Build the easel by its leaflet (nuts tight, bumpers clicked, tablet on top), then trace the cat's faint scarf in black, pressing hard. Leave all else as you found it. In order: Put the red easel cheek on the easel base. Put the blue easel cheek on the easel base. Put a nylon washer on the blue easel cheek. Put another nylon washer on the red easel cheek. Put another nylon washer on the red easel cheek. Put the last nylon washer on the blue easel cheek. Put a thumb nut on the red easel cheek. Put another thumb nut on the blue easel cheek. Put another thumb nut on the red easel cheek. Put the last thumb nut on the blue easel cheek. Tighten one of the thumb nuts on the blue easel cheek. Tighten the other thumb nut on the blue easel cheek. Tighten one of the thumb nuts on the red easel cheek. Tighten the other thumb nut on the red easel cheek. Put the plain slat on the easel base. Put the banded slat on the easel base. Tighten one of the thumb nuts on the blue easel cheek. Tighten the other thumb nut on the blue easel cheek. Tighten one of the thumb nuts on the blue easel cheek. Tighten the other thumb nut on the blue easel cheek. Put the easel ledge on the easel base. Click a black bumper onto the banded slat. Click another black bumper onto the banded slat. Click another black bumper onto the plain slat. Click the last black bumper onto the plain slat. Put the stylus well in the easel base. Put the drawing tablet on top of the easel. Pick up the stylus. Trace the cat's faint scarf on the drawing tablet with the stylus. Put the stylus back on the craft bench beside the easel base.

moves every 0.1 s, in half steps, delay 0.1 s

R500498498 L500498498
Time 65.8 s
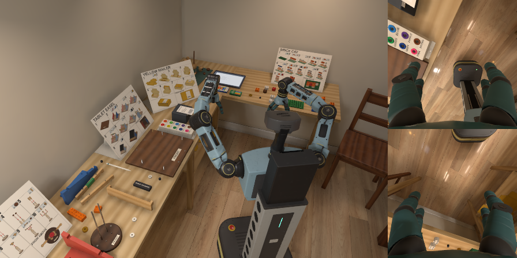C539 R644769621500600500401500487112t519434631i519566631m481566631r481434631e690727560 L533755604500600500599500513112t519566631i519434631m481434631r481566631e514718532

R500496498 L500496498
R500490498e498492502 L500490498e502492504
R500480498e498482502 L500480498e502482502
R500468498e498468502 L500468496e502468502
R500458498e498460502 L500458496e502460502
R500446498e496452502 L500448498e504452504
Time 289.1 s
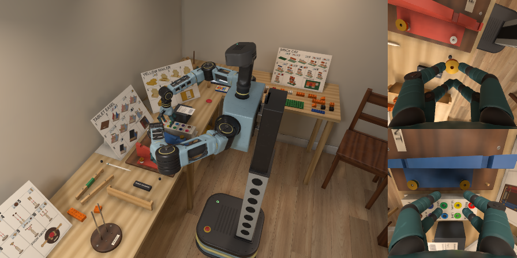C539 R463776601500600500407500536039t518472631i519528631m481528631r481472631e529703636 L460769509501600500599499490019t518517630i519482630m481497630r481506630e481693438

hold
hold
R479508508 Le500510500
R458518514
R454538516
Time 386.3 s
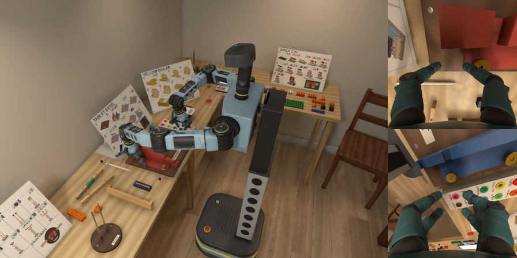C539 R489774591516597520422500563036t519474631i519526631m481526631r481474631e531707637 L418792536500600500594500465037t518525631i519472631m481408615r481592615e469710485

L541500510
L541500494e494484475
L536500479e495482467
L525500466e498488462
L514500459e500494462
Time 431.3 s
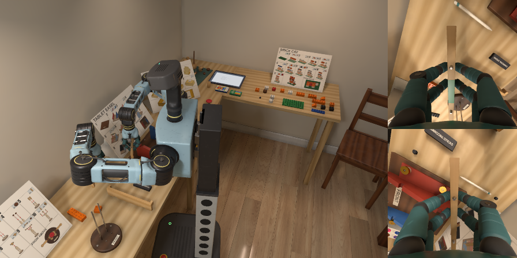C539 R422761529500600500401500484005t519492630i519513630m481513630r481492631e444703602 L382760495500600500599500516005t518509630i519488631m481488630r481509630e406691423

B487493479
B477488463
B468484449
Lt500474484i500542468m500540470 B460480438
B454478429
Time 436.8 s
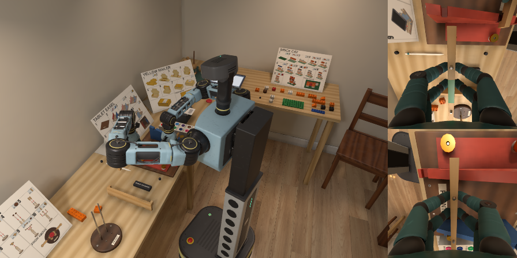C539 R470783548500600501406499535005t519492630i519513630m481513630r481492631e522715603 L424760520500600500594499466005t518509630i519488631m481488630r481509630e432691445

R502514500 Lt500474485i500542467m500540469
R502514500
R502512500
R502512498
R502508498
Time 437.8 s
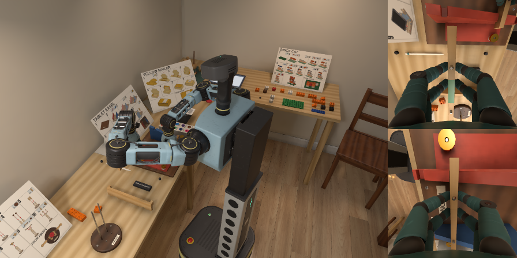C539 R470787548500600501406499535005t519492630i519513630m481513630r481492631e522717602 L424760520500600500594499466005t518509630i519488631m481488630r481509630e432691445

R504502500
R502506500
R502508500
R502510500
R504508500
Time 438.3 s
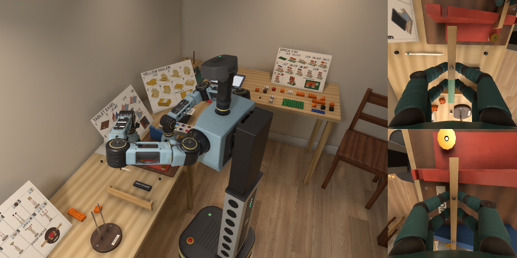C539 R470788548500600501406499535005t519492630i519513630m481513630r481492631e522717602 L424760520500600500594499466005t518509630i519488631m481488630r481509630e432691445

R504506502500502502500
hold
hold
R504500502500500500500
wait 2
R502498500
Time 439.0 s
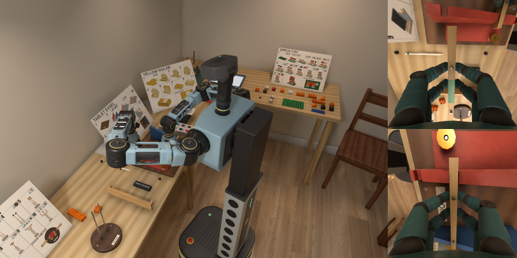C539 R470789548499600501407499536005t519492630i519513630m481513630r481492631e522718602 L424760520500600500594499466005t518509630i519488631m481488630r481509630e432691445

hold
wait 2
Rt500519490i500465477m500464475r500534477
Rt500508497i500485493m500485493r500514493
Rt500499500i500501500m500501500r500499500
R504500500t500497500i500503500m500503500r500497500
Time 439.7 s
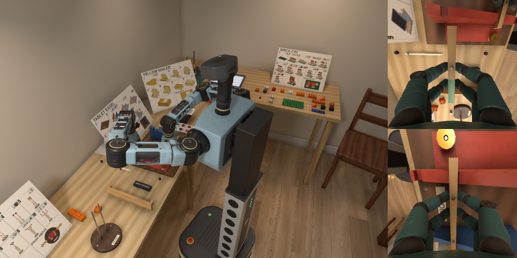C539 R470789548499600501407499536006t519491631i519513630m481513630r481491631e522718602 L424760520500600500594499466005t518509630i519488631m481488630r481509630e432691445

Rt500496500i500505500m500505500r500496500
Rt500492500i500507500m500506500r500491499
Rm500506500
Ri500501501m500501501r500495500
hold
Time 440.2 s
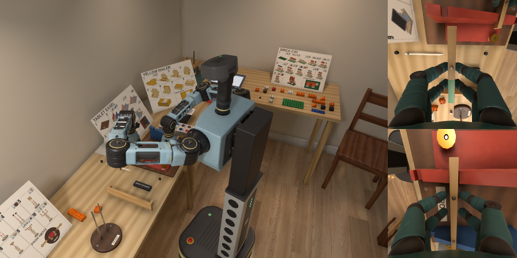C539 R470789548499600501407499536023t519482631i519521631m481520631r481481631e522718602 L424760520500600500594499466005t518509630i519488631m481488630r481509630e432691445

Ri500498500
hold
Ri500499500
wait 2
R502468500 L511500529
R502434502 L520502560
R502392502 L531504595502500502500
R502368502 L539506618502500504500
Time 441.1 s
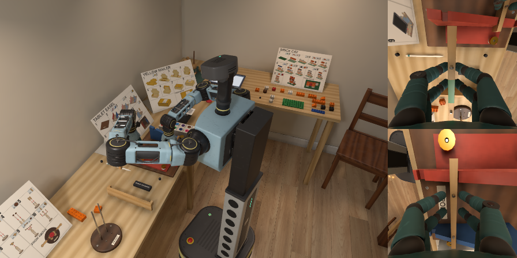C539 R470782548499600501407499536021t519481631i519519631m481519631r481481631e522714603 L426760526501600499594499466005t518509630i519488631m481488630r481509630e431692453

R502352500e495432510 L543506633e509502630
R504346500e493428505 L545506639504502504500e520502641
R504344500e494424503 L545506641504502504500t501475486m500540468
R508344505 L545508641
R520352522 L545514635504500504500
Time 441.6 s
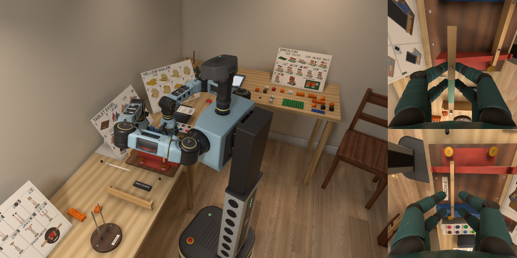C539 R470751548499600501407498536021t519481631i519519631m481519631r481481631e521699605 L434762554498600500594501465005t519510630i519488631m481488630r481509630e435693481

R536368548e541432528 L542522625504500504500
R557406580e574444547 L533538596
R573450602e604466562 L522548562
R576510606e612510563 L511540529
R569562595e607536553 L505522511504500502500
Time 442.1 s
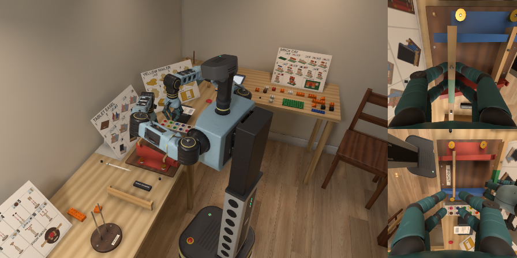C539 R478730559498600501407498536021t519481631i519519631m481519631r481481631e532690612 L440767574497600500594503465005t519510630i519488631m481488630r481509630e445698499

R548608565
R529634537
R513648513
R506650503
R502638498
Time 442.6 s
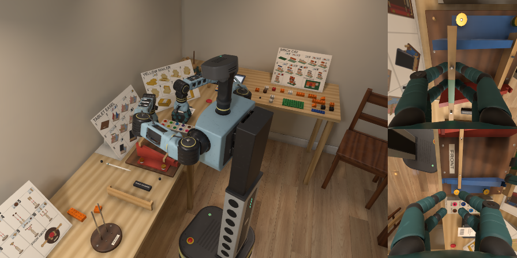C539 R488754573499600501407499536021t519481631i519519631m481519631r481481631e548703619 L441770576496600501594504465005t519510630i519488631m481488630r481509630e446700500

R502618496
R502576496
R502538496
hold
hold
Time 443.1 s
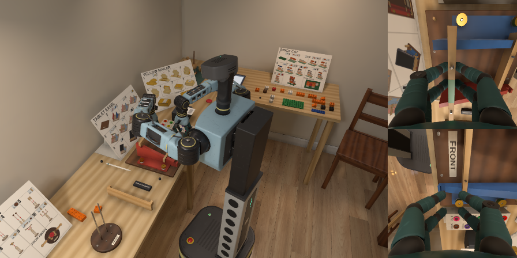C539 R488774573500600501407499536021t519481631i519519631m481519631r481481631e549710619 L441770576496600502594504465005t519510630i519488631m481488630r481509630e446700500

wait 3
R498498496 L498498496
hold
L499498494
R498500496
hold
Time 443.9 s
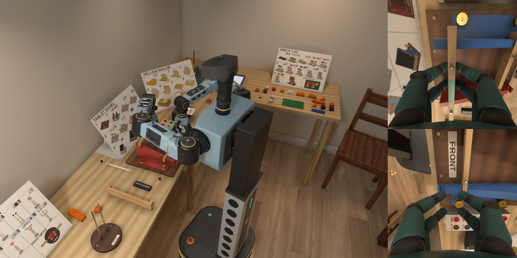C539 R488774573499600501407499536021t519481631i519519631m481519631r481481631e548710618 L440770576496600502594504465005t519510630i519488631m481488630r481509630e446700500

hold
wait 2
L500504498
L500508496500500498500
L500512496500500496500
L501512494
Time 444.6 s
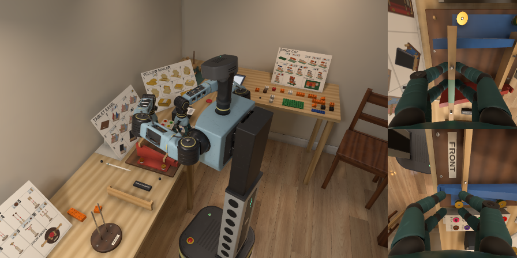C539 R487774573499600501407499536021t519481631i519519631m481519631r481481631e548710618 L440771576496600502594504465005t519510630i519488631m481488630r481509630e446700500

L500514496
L500512496
L500512498
L500512496
L500514496
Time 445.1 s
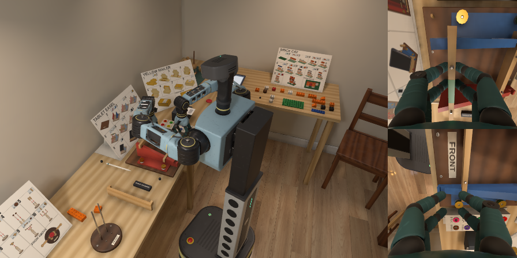C539 R487774573499600501407499536021t519481631i519519631m481519631r481481631e548710618 L440774576498600502594502465005t519510630i519488631m481488630r481509630e446703500

L502512496
L502508498
hold
L502502500
L502500500
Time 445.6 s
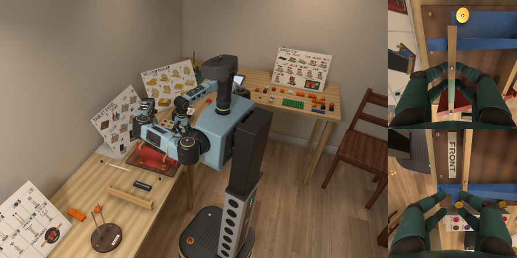C539 R487774573499600501407499536021t519481631i519519631m481519631r481481631e548710618 L440777576498600501594502465005t519510630i519489631m481488630r481509630e446704500

L502500500
L500502498502500500500
L500504498
L500506496
L500510496
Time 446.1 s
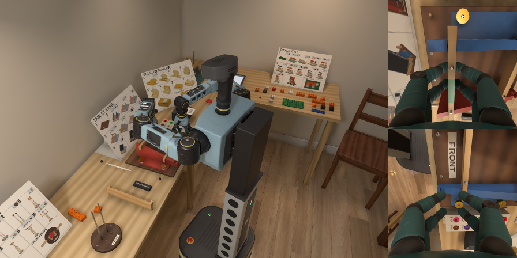C539 R487774573499600501407499536021t519481631i519519631m481519631r481481631e548710618 L441777576498600502594503465005t519510630i519489631m481488630r481509630e446704500

L500512496
L500500498500500500500
hold
hold
hold
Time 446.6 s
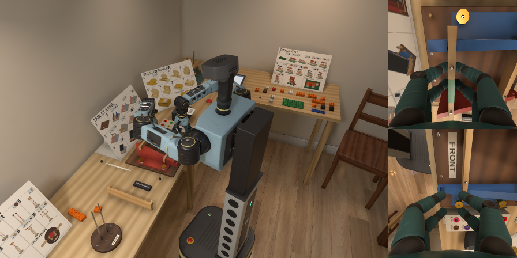C539 R487774573499600501407499536021t519481631i519519631m481519631r481481631e548710618 L440777576498600503594503465005t519510630i519489631m481488630r481509630e446704500

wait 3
L500502496t500472482i500541468m500539471r500461469
L500506496
L500508496
L500510496
hold
hold
L500510498
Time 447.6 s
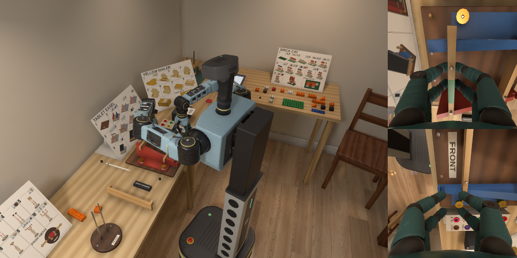C539 R488774573499600501407499536021t519481631i519519631m481519631r481481631e548710618 L441777576498600503594503465005t519509630i519488631m481488630r481509630e446704500

L500512498
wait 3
L500500498
hold
hold
L500500496
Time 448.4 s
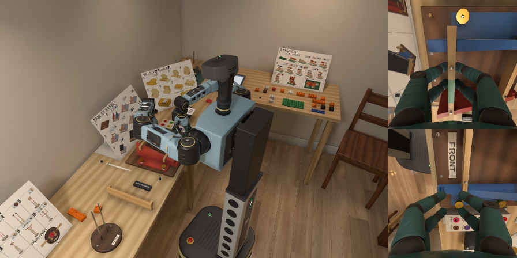C539 R487774573499600501407499536021t519481631i519519631m481519631r481481631e548710618 L440777576498600502594503465005t519509630i519488631m481488630r481509630e446704500

hold
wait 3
L500496498500500502500
L502492500
L502492500500498502500
L502494500500498502500
